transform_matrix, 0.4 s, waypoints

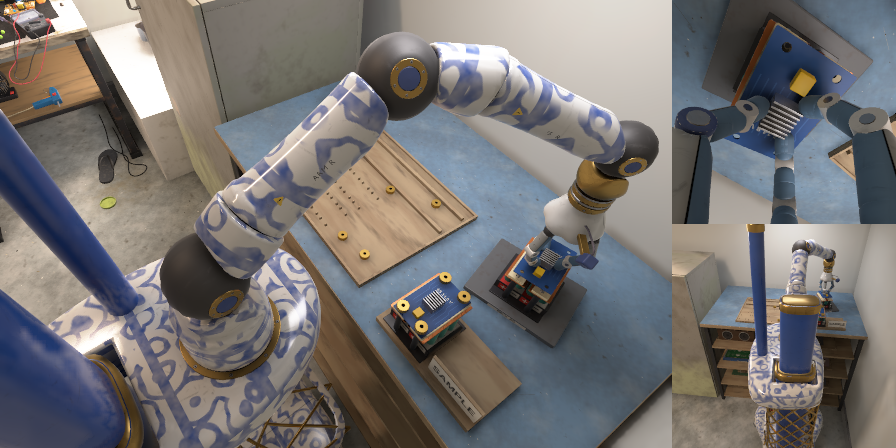R 578 -226 975, 0 -2 -100, -20 98 -2, 29, tips 0 -22 147, 20 11 146, -20 12 146. Base. Camera 16 -317 1597, 38 48 -79, 79 -61 2
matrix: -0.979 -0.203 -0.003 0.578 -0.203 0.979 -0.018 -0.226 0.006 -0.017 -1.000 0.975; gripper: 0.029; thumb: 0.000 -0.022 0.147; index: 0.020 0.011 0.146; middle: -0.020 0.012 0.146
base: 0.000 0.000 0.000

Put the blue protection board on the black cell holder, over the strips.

matrix: -0.979 -0.202 0.000 0.578 -0.202 0.979 -0.032 -0.225 0.006 -0.031 -0.999 0.973; gripper: 0.015; thumb: 0.000 -0.011 0.142; index: 0.007 0.004 0.140; middle: -0.006 0.004 0.140
